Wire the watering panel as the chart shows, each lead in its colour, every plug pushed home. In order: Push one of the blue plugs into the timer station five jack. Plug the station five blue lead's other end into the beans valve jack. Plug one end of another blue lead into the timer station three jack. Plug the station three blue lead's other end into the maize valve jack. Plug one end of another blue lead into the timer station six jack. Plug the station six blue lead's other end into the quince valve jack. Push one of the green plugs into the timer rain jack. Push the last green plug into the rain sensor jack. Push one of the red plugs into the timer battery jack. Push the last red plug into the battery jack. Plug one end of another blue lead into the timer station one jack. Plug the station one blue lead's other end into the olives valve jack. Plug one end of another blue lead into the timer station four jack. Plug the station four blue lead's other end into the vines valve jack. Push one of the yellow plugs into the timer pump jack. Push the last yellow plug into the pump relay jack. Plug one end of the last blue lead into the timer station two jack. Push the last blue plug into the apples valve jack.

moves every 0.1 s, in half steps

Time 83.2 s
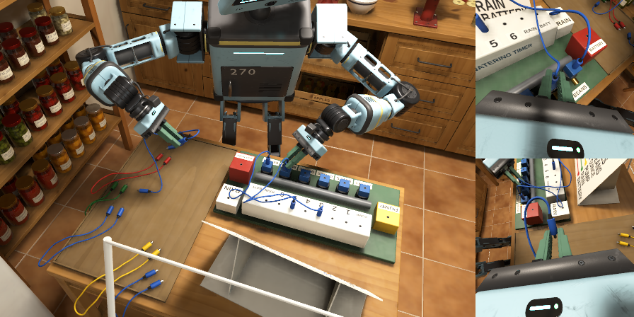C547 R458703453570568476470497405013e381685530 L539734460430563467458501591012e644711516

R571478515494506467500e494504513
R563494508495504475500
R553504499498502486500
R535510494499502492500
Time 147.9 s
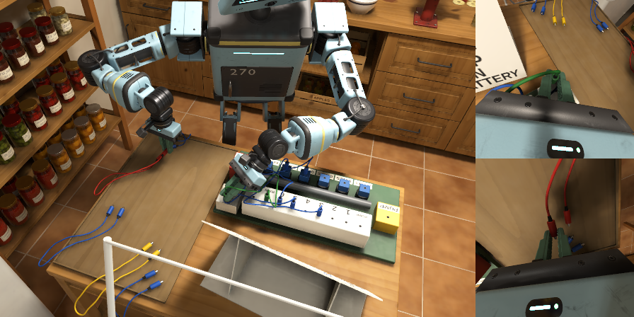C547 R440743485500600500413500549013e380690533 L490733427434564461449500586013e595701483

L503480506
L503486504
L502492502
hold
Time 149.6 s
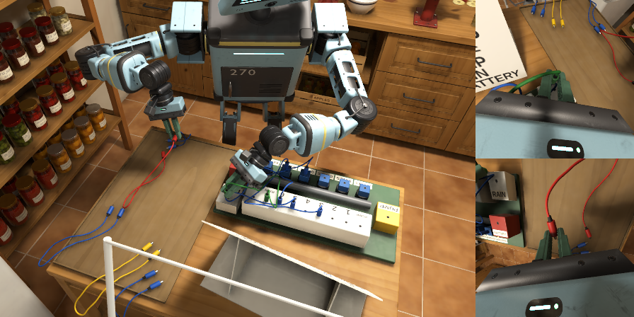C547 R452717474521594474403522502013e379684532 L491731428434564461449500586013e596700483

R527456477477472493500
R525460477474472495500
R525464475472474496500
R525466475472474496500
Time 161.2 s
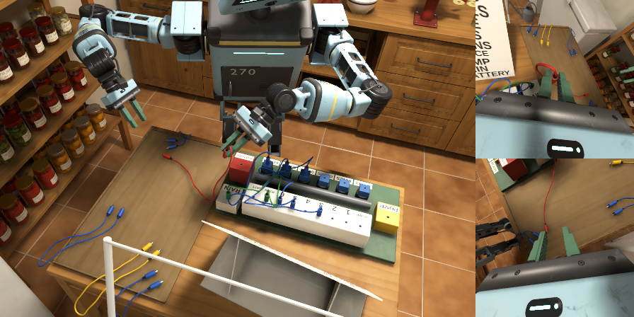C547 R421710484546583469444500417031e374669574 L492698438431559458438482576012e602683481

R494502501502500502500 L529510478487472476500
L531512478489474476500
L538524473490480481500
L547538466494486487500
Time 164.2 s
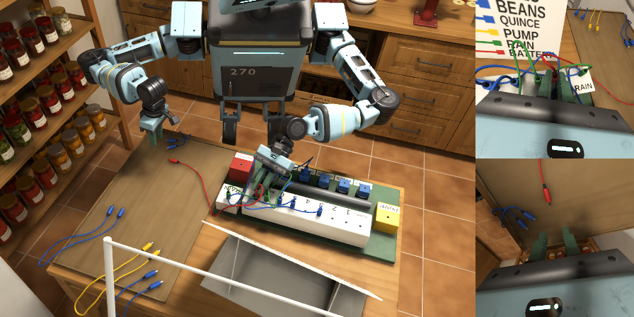C547 R432733486488599503465499406031e379690535 L514728428451564441423500564012e614694486

R508524501508494515500
hold
R500504500
hold
hold
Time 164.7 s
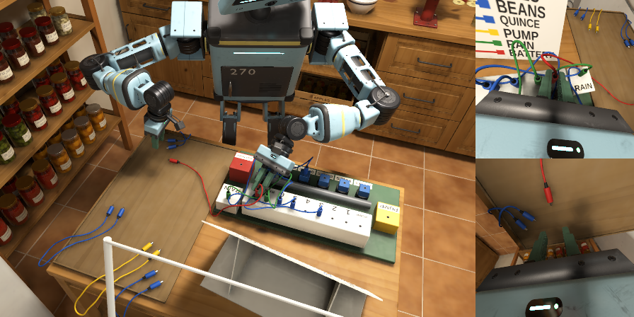C547 R432736486483598505467499406031e381693531 L514728428451564441423500564012e614694486

R509514495500498500497 L498506500
R519530490500496500500 L494504499
R530552486502494500500e515520474 L486502498
R534566484500494500500e520528472 L476500497500500500500
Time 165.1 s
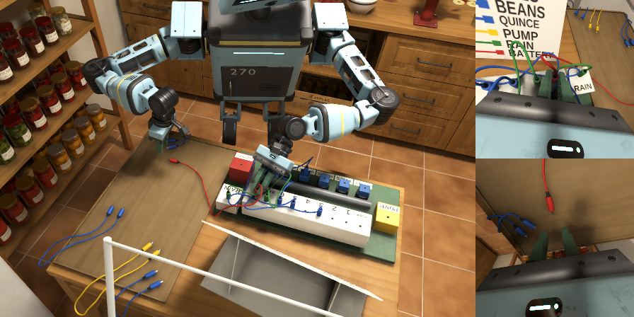C547 R435740485483598505469500405028e384696527 L514728428451564441423500564012e613694486

R528564487500496500500 L470500496
R517552494 L469500494
R506534497 L464500495
R500522500498498498472 L469500494e471494490
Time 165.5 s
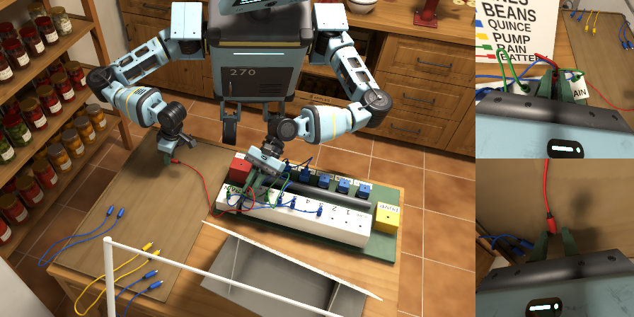C547 R440753483483598505471500404028e387701524 L508728427451564441423500564012e606694484

R500512500 L476500497
R500504502500500500500 L482498498
L492494497
L500490498
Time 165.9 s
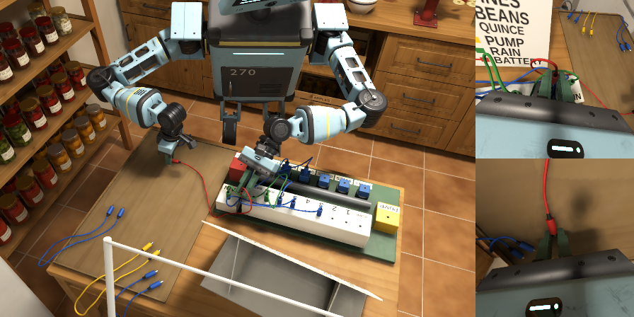C547 R440754483483598505472500404012e386701525 L503728426451564441423500564012e603693482

L510482497
L521478495
L533482492
L540490489
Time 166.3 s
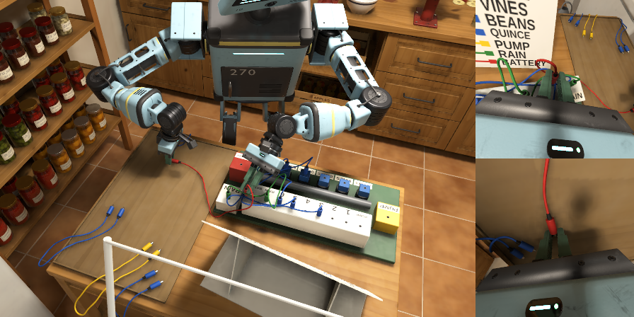C547 R440754483484599505472500404012e386701525 L507724425451564441423500564012e607691483

L530496490
L517498494
L508500497
hold
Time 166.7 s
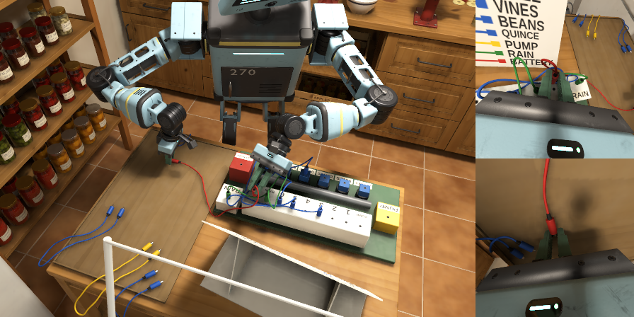C547 R440754483484599505472500404012e386701525 L512723424451564441423500564012e610691484

hold
hold
R500490500 L499506504498500504500
R500474500 L501510508493500505500
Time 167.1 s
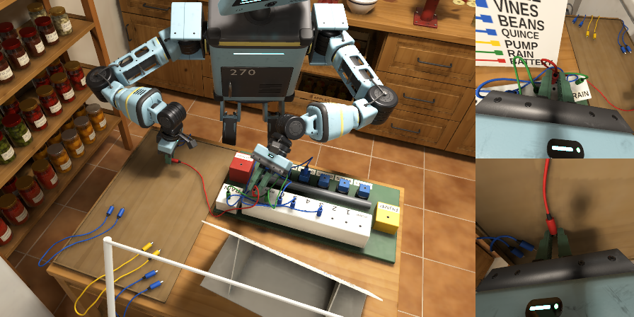C547 R440753483483599505472500404012e386701525 L512724424450563440423500564012e611691485

R500454500 L502514514489500509500
R500444500 L502516516487500510500
R498458500 L500516514489500509500
R498478500 L499514508493500505500
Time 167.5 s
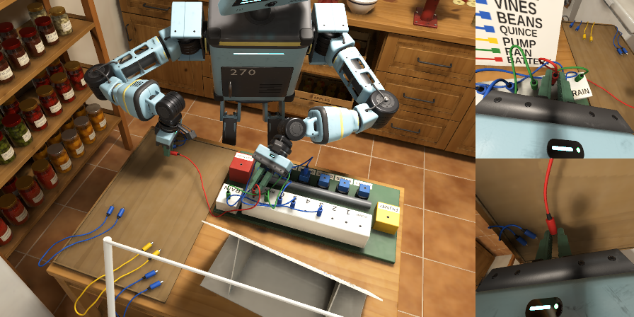C547 R440744483483599505472500404012e386698524 L512727427446554435423500564012e614698487

R500492500 L500516502e503510504
L500520500e500506502
L502518498e500506502
L502520498e500508502
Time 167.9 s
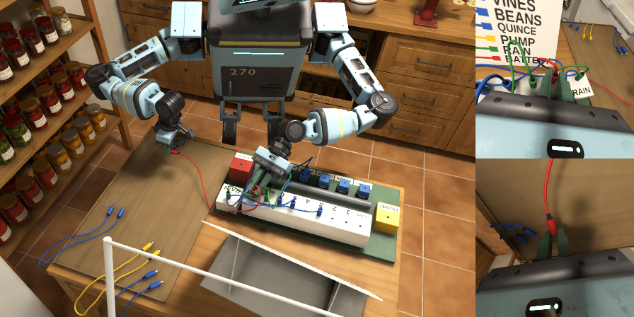C547 R440743483483599505472500404012e386698523 L512729428445553435423500564012e615700488

hold
hold
hold
R505486493499500496500 L502518498
R514468486496500487500 L502520498
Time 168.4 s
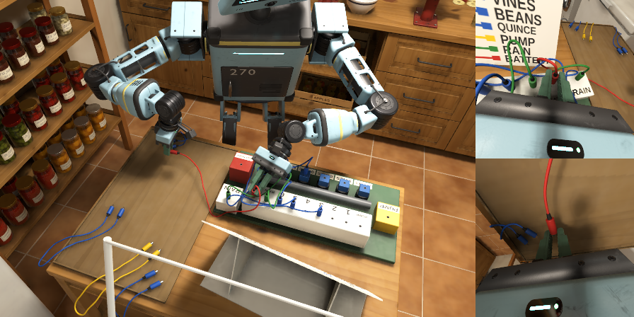C547 R440743483484599505472500404012e386697523 L512729428445552435423500564012e615700488

R523444477493502479500 L502524498
R530424468490502470500 L502526498
R537414464488502466500 L502524498
R539412463488502464500
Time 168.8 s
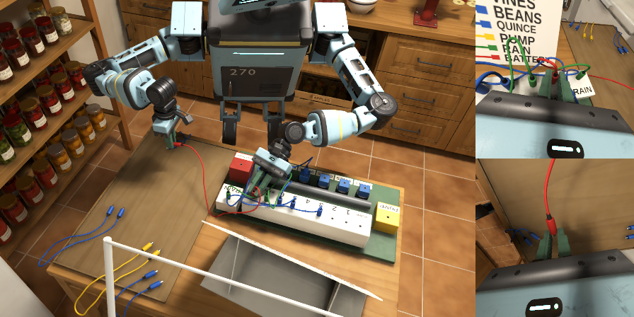C547 R447727477504600497470499405012e385693523 L512730428445552434423500564012e615701489

R539420463488502464500
R537432462488502464500
R537438460488502464500e498490500
R537442460488502464500
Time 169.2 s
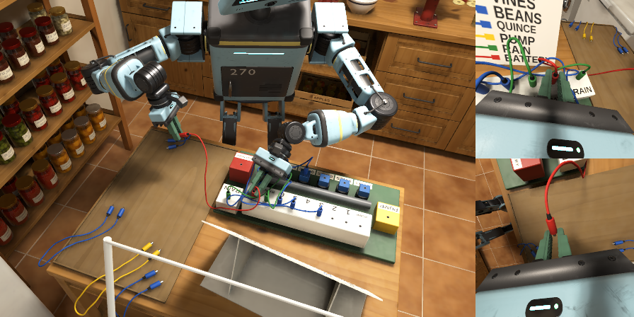C547 R455711469531595489468499405012e386691521 L512730428445552434423500564012e615701489

R537452462488500464500
R539462463488500464500
R539470463488502464500
R537476462488502464500
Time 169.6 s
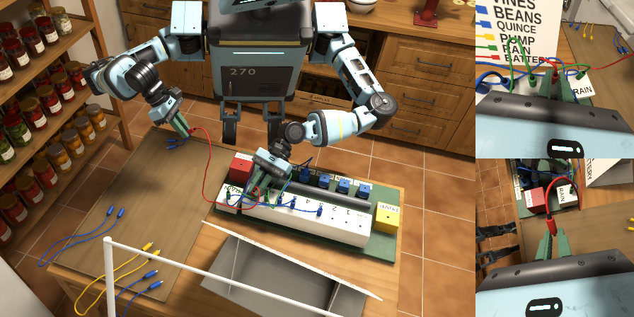C547 R464702461554582481467499405012e386692521 L512730428445552434423500564012e615701489

R537488466492502471500
R538502471493502477500
R533512478
R522516487499500496500
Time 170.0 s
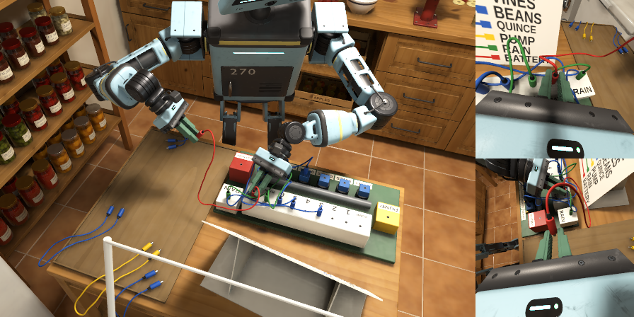C547 R471701456567571476466500406012e388697519 L512730428445552434423500564012e615701489

R511510493
hold
hold
hold
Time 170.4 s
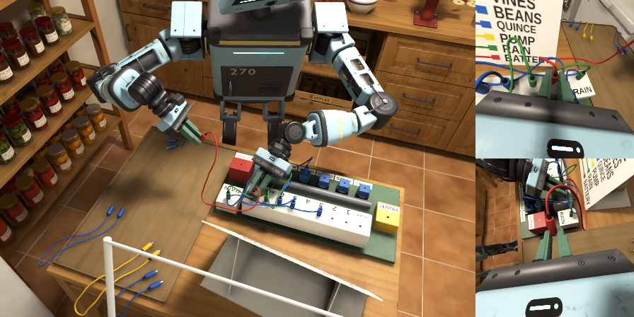C547 R473703455567570476467500406012e389698519 L512730428445552434423500564012e615701489

hold
hold
R499502496
hold
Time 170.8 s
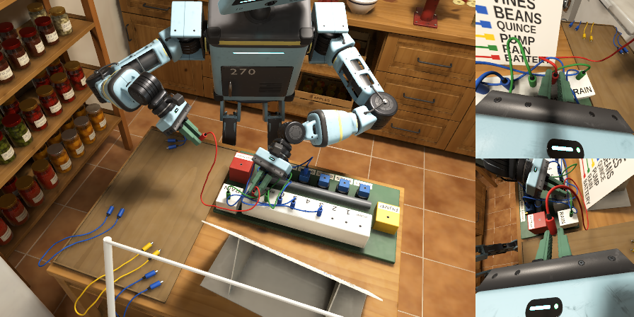C547 R473703455567570476467500406012e389698519 L512730428445552434423500564012e615701489

hold
hold
L502512500
L502506500504498497511
hold
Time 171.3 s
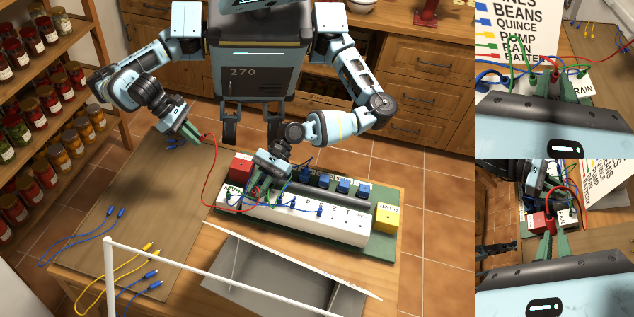C547 R473703454567571476467500406012e389698519 L512731428446553435423500564023e615701489

L500498500
hold
L500498502
L505492507
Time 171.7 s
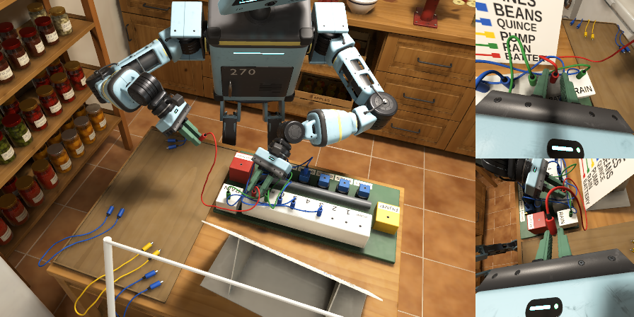C547 R473703455567570476467500406012e389698519 L512731428446554435423500564023e614701488

L514480516
L522462529
L523444537
L512424532e520454499
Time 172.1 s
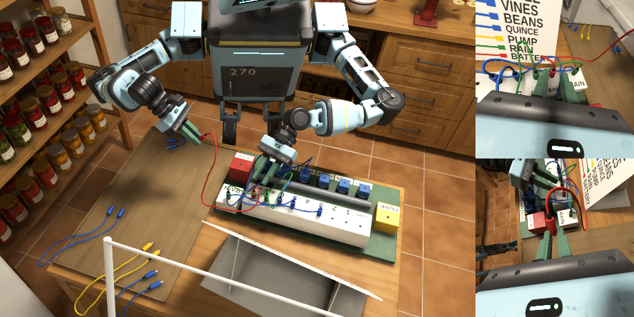C547 R473703455567570476467500406012e389698519 L516721435447554435423500564023e620697490

L497410526500502500511e505444491
L481408524502502502500e490446485
L473416525503504506500e484456486
L462440529506508513500e485478490
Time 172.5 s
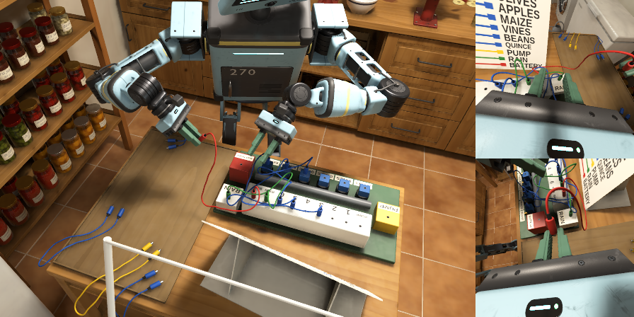C547 R473703455567570476467500406012e389698519 L512702440443553437424497565034e619686487

L453466536509514521500e487502494
L444486541511516528500
L442490543512518530500
L442494545512518530500
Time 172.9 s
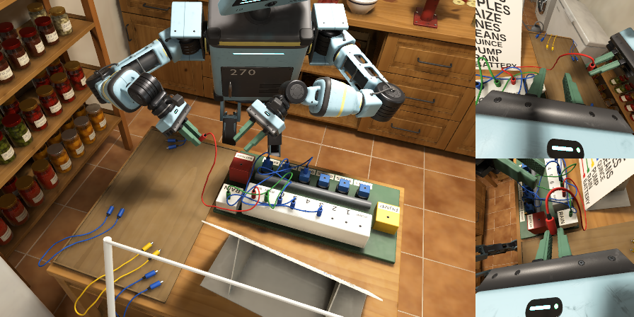C547 R473703454567571476467500406012e389698519 L500698449427545449435477573034e616690486

L442494545512518530500
L442496545512518530500e480538501
L446494542510518530500
L457496535507514523500
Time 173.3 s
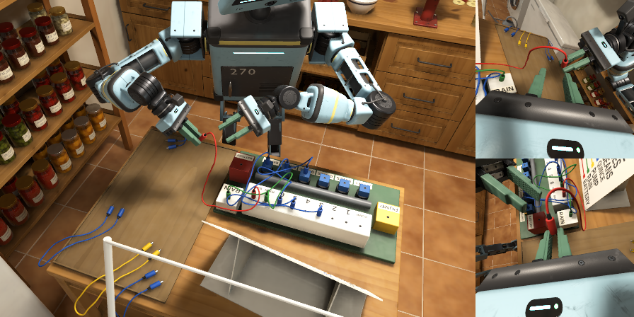C547 R473703454567570476467500406012e389698519 L490697457414533461450460577034e611698486

L471498524506510515500
L484498512503506508500
hold
hold
